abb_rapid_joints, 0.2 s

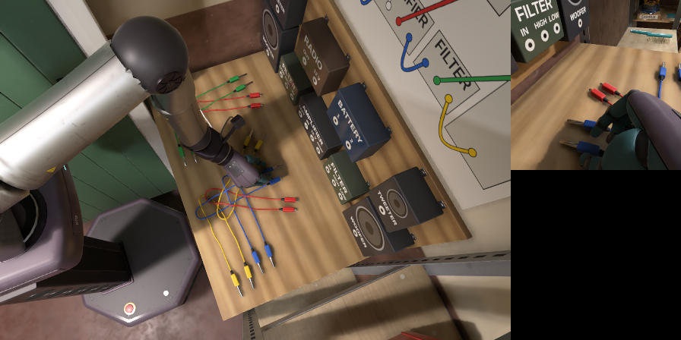R joints -12 75 5 100 64 -54 46, 568 0 27, 64 4 -77, 6 -100 0, 11, tips 15 28 125, 15 66 125, 6 44 75, -10 40 66, -22 39 59. Torso joints 840. Base. Camera 404 -233 892, 15 27 -95, 92 -38 4
MoveAbsJ [-11.7,75.2,4.8,99.8,63.7,-54.0,46.0], vmax, fine, tool0;
g_MoveTo 11.2;
Set_thumb [14.9,28.3,124.6];
Set_index [15.1,65.5,125.3];
Set_middle [6.3,43.7,74.5];
Set_ring [-10.0,40.3,66.0];
Set_little [-21.6,38.9,59.5];
Set_torso [839.6];
Set_base [0.0,0.0,0.0];

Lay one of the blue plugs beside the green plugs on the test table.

MoveAbsJ [-11.7,77.4,4.7,97.7,63.4,-53.9,46.2], vmax, fine, tool0;
g_MoveTo 11.3;
Set_thumb [15.3,27.8,124.0];
Set_index [14.5,66.2,125.3];
Set_middle [6.3,43.6,74.2];
Set_ring [-10.1,40.3,66.0];
Set_little [-21.4,38.9,59.6];
Set_base [0.0,0.1,0.0];
